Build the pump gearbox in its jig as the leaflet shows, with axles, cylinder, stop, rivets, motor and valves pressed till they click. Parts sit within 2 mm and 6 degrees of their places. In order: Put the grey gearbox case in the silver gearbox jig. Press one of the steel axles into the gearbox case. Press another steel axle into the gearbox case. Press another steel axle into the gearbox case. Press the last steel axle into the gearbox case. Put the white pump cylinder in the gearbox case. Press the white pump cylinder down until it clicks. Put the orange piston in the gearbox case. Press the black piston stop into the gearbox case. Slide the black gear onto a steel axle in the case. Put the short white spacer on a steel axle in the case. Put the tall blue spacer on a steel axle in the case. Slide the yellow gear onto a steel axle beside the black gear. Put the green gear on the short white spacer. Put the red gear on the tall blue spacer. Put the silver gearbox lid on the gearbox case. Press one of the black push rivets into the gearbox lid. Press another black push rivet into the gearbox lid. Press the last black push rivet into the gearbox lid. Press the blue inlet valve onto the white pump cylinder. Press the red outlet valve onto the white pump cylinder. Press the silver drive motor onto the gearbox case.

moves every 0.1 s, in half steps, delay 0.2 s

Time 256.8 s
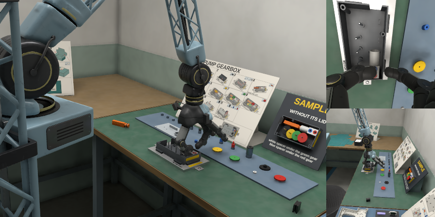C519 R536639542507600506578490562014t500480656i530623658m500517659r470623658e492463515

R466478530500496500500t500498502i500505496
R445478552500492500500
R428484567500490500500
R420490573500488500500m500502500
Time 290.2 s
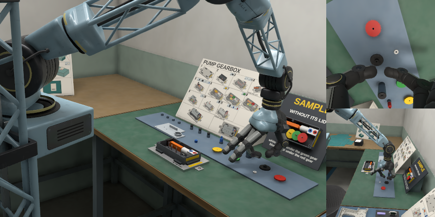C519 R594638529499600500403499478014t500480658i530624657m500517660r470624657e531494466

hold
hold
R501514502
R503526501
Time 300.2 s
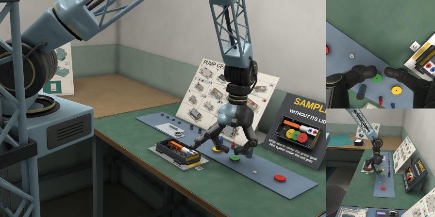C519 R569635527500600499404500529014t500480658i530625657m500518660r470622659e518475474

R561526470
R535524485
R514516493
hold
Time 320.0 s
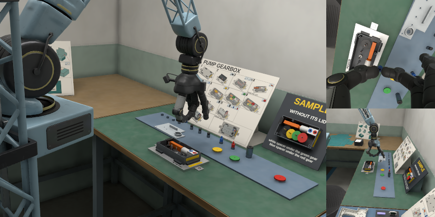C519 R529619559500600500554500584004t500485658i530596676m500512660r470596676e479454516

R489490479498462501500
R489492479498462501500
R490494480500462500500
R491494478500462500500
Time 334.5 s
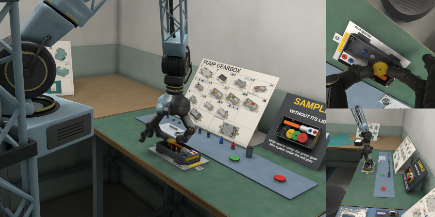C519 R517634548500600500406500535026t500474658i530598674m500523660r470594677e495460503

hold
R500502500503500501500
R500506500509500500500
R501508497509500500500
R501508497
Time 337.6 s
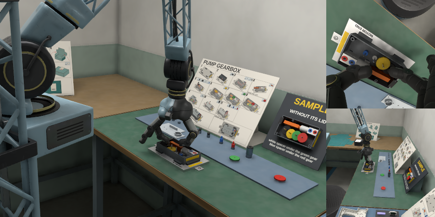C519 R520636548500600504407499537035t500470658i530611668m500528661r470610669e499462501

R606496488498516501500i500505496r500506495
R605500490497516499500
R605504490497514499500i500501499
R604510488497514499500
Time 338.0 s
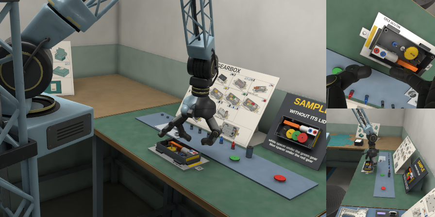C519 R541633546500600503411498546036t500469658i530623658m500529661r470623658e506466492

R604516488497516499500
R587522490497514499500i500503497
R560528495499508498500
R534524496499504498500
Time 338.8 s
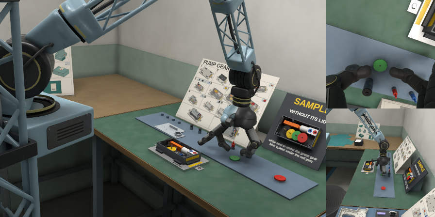C519 R572640542499600500419499559037t500469658i530622659m500529661r470624657e521481490

hold
R502514504
R503526505
R502530504
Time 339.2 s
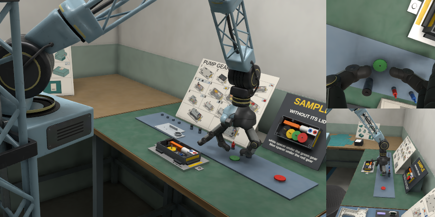C519 R572640542500600500419500559037t500469658i530622659m500529661r470624657e520481490

R500522500
R499512498
hold
R500500500
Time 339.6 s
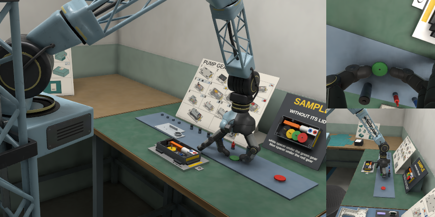C519 R572646543500600500419500559037t500469658i530622659m500529661r470624657e523485492

R500500500
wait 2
Rt500502500i500503497m500498500
Rt500505500m500494500
Rt500505500
Rt500504500i500503497m500494500
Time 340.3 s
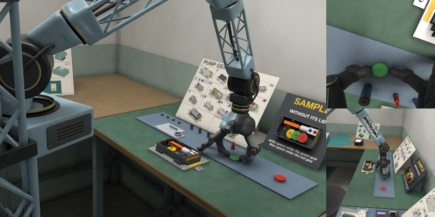C519 R572646543500600500419500559036t500469658i530622659m500529661r470624657e523485492

Rt500498500m500499500
Rt500500499i500502498m500496498r500499501
Rt500501498i500499500m500495497r500494505
Ri500498502r500493506
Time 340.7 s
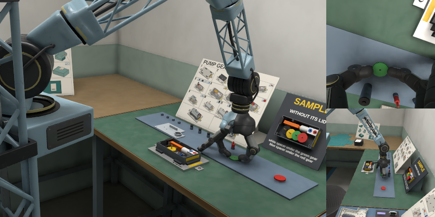C519 R572646543500600500419500559028t500472658i530621660m500524661r470624657e523485492

Rt500503499i500498502m500496499r500492506
R500492500t500504499i500499501m500495499r500492506
R498482501i500497502r500492506
R488462499500496500500t500505498i500495503m500493498r500492505
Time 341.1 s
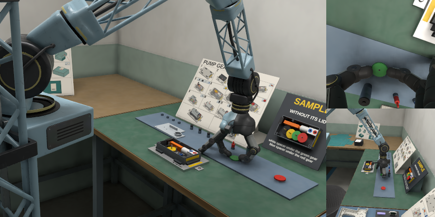C519 R572646543500600500419500559027t500472657i530617664m500522659r470618663e523485492

R473444500500492500500t500506498i500495504m500492497r500492505
R446438500500488500500i500492505r500492505
R418444501500486500500i500492505r500492505
R400458501501484502500i500494504r500492504
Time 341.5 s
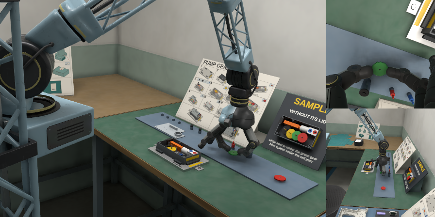C519 R570638543500600500418500557026t500472658i530612667m500522660r470608669e519479490

R394472502501484502500i500494503
R393486500498484501500i500495503r500496502
R391494501498484501500r500496502
R392506503499484503500i500496502
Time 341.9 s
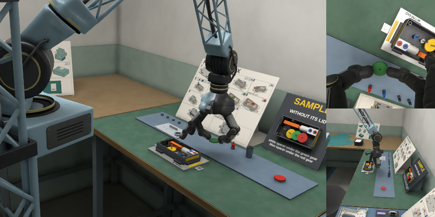C519 R550629543501600501412500547026t500473658i530605672m500522660r470598675e507466489

R399516499499486503500
R422526501499490503500
R450530503501492502500
R478522500i500498500
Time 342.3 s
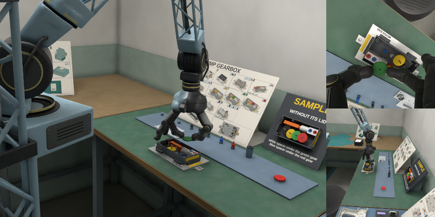C519 R527630543500600500407500537026t500473658i530599675m500522660r470595676e498459494

hold
R498500501i500498501
hold
hold
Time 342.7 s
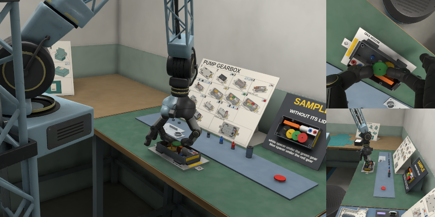C519 R520634543500600500406500533026t500473658i530596676m500522660r470595676e498460498

hold
hold
R500504500501500502500
R501508502504500503500
R503510501
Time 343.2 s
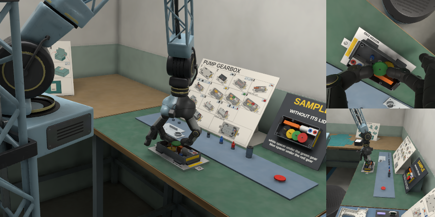C519 R520634543500600501406500533026t500473658i530596676m500522660r470595676e498460498

R502506499
R500504500
R500504500
R500506500
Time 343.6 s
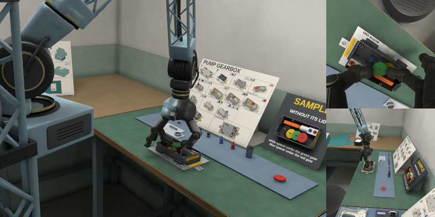C519 R520636543498600502406498533026t500473658i530596676m500522660r470595676e500462497

R500506500
R500506500
R500508500
R500510500
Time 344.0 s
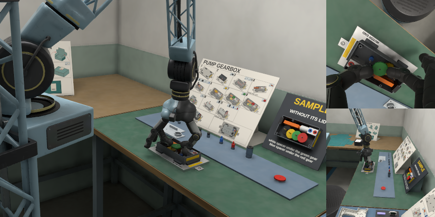C519 R521637543499600502406498533026t500473658i530596676m500522660r470595676e501462498

R500510500
R500508500
R500508500
R500506500
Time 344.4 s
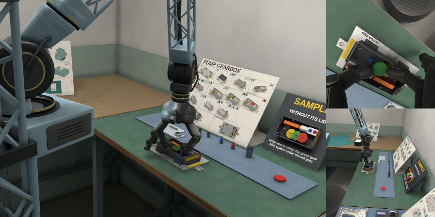C519 R521639543498600502406498533026t500473658i530596676m500522660r470595676e502464499

hold
R500500500
hold
hold
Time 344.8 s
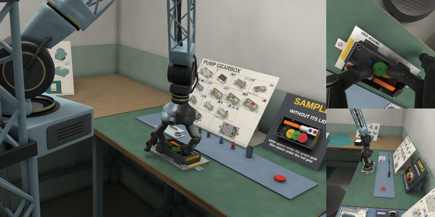C519 R521640543499600502406498533026t500473658i530596676m500522661r470595676e502464500

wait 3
Rt500504498i500499500m500494497
Rt500501499i500499500m500498499
R500498500t500499500i500501500m500501500
Ri500501500
Rt500498500m500502500
Rt500497500i500510494m500505500r500511494
Rt500495500i500516491m500506500r500517491
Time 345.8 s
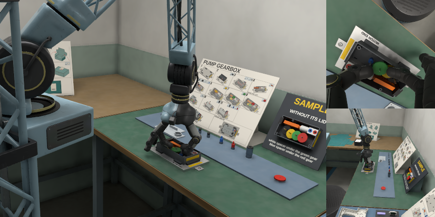C519 R521640543499600502406498533027t500472658i530596676m500523661r470595676e502464500

Rt500497500i500517490r500520488
Ri500516489r500516489
Ri500513490r500513490
Ri500510492r500509492
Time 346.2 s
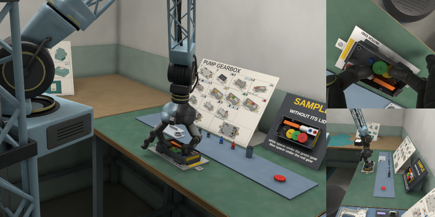C519 R521640543499600502406498533036t500469658i530610669m500528661r470610668e502464500

R500498500i500506495m500500499r500506495
R500496500i500503497
R500490500
R504484498
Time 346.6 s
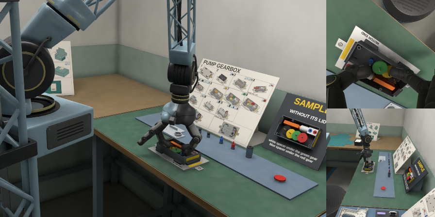C519 R521640543499600502406498533037t500468658i530623659m500529661r470623658e502464499

R524480490500498500500
R548480480500494500500
R573482468500492500500
R589488462500490500500
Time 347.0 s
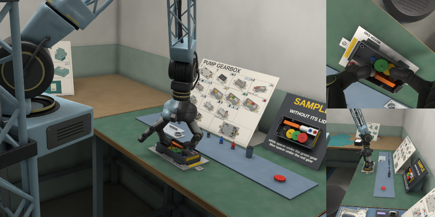C519 R523636543499600502406498533037t500468658i530624657m500529660r470625657e501462496

R594492460500490500500
R597494461499490498500
R597496461499490498500
R597500461499490498500
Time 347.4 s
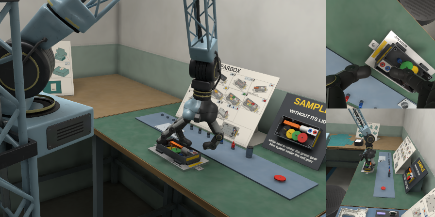C519 R540634535499600502403498526037t500468658i530624657m500529660r470624657e508465483

R597502461499490498500
R597502461499490498500
R594502460499490498500
R594504460499490498500
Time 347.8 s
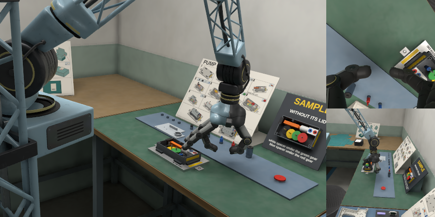C519 R564633526499600501401499517037t500468658i530624657m500529660r470624657e518474470

R595506462499490498500
R595510462499490498500
R594514460499490498500
R587518463499492498500
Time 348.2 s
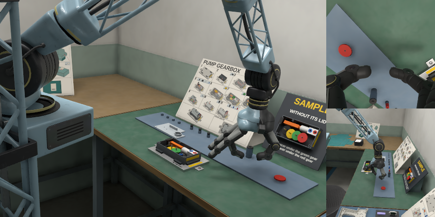C519 R582634518499600501400499510037t500468658i530624657m500529660r470624657e523481463

R565522474500494496500
R542524486500496496500
R517514494499498498500
R504506498
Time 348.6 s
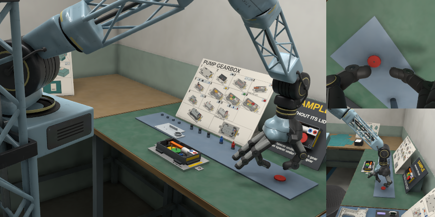C519 R600638510499600501400499503037t500468658i530624657m500529660r470624657e530492458

hold
hold
hold
R501502502
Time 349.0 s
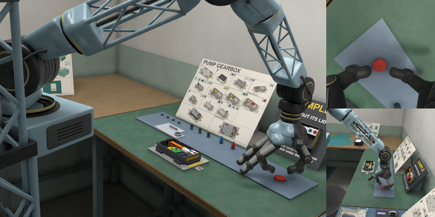C519 R602640509499600500400499502037t500468658i530624657m500529660r470624657e532495458

R502512504
R501524506
R500526504
R501522502
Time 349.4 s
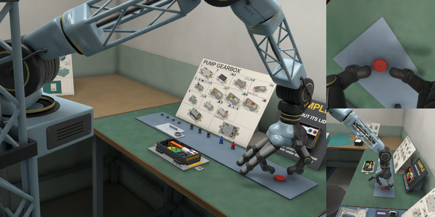C519 R603642510500600500400500503037t500468658i530624657m500529660r470624657e532495459

R502512499
hold
R499500498
hold
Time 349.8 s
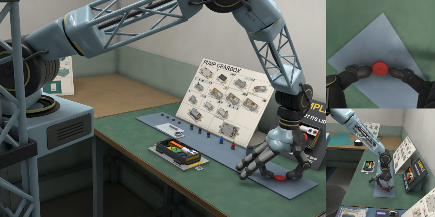C519 R603646511500600500400500502037t500468658i530624657m500529660r470624657e534499460

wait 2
Rt500504500m500497500
Rt500505500m500495500
Rt500505500
Rt500504500m500495500
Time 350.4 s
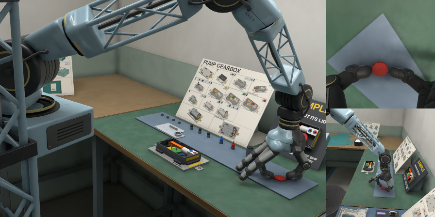C519 R603646510500600500400500503034t500470658i530624657m500527660r470624657e534498460

Rm500495500
Rt500499500m500499500
Rt500500499i500497503m500496498r500496503
Rt500501498i500494505r500493506
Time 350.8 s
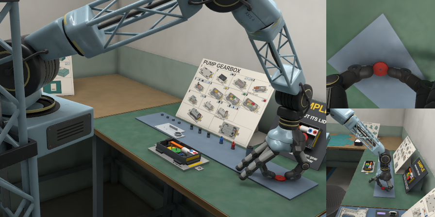C519 R603646510500600500400500503027t500473658i530624657m500524660r470624657e534498460

Rt500503498i500493506m500495498r500493506
Rt500504499i500492506r500492506
R500496500i500492506m500494498r500492506
R500488500t500505498i500492506m500493498r500492506
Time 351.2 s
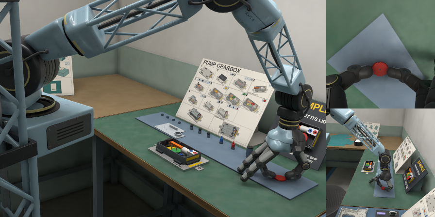C519 R603646510500600500400500503027t500472657i530619662m500523659r470618663e534498460

R493476504t500505498i500492505m500492497r500492505
R479460508t500506498i500492505r500492505
R456454515i500492505r500493504
R431456523i500492505r500492504
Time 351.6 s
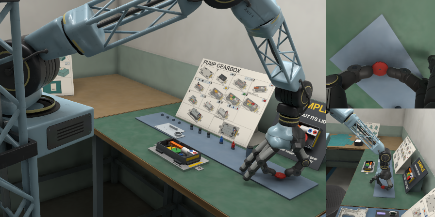C519 R602642511500600500400500503027t500472658i530609669m500523660r470608670e533496459

R415466531i500492504
R409474532r500494503
R407480533i500496502r500495502
R405484534i500496501
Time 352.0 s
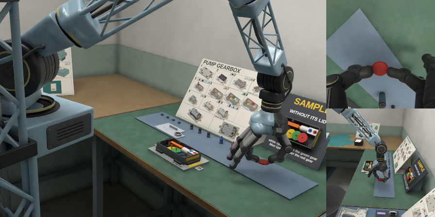C519 R587634516501600500400501503027t500473658i530599674m500523660r470600674e525484462

R403488535
R405492534
R405494534
R405496534
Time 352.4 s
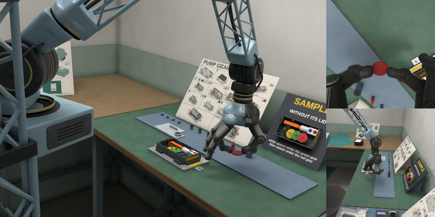C519 R566631523501600500400501503027t500473658i530594676m500523660r470595676e517473468

R405500534
R404502532
R405504534
R407508533
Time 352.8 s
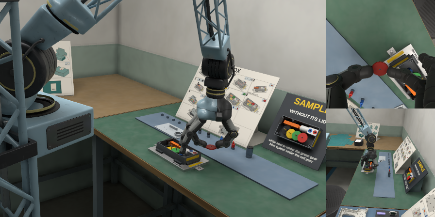C519 R543630532500600500400500503027t500473658i530594676m500523660r470595676e508464479

R420514529
R441518521
R466514513
R487508504
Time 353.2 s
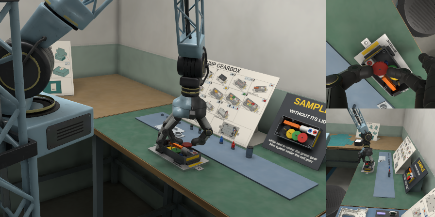C519 R527632537500600500400500503027t500473658i530594676m500523660r470595676e503461487

hold
hold
R500500500
hold
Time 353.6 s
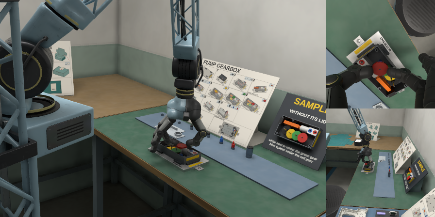C519 R524634538500600500400500503027t500473658i530594676m500523660r470595676e502461490

hold
R500502500503500501500
R501506502507500501500
R501508502
R501508502
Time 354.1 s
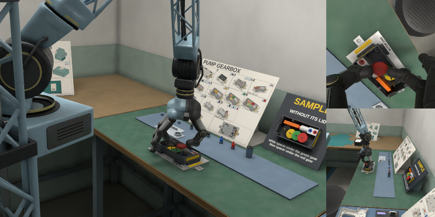C519 R524634538500600500400500503027t500473658i530594676m500523660r470595676e503462490

R498506501
R500504500
R500504500
R500506500
